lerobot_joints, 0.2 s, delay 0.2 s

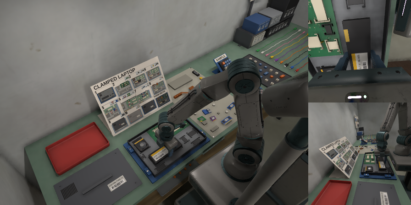R joints -30 13 16 131 -6 36 138, 311 252 46, 0 0 -100, -100 -5 0, 57. Torso joints 440. Base. Camera -131 597 986, 58 -37 -73, -56 -83 -2
{"j1.pos": -30.5, "j2.pos": 13.0, "j3.pos": 16.2, "j4.pos": 131.3, "j5.pos": -6.4, "j6.pos": 36.5, "j7.pos": 138.3, "grip.pos": 52, "t1.pos": 439.9, "forward.pos": 0.0, "left.pos": 0.0, "turn_left.pos": 0.0}

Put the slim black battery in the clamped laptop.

{"j1.pos": -30.7, "j2.pos": 13.7, "j3.pos": 16.0, "j4.pos": 131.7, "j5.pos": -6.8, "j6.pos": 35.3, "j7.pos": 138.6, "grip.pos": 43, "t1.pos": 440.0, "forward.pos": 0.0, "left.pos": 0.0, "turn_left.pos": 0.0}
